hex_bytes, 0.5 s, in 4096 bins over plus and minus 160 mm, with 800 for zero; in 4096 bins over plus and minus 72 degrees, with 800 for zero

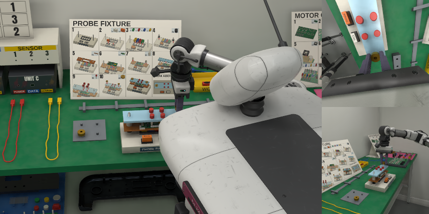R 94 1082 1463, 0 100 0, -12 0 99, 24. Camera 1205, 2 60 80, 100 -3 0

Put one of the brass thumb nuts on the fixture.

7FA80A836800800800D53
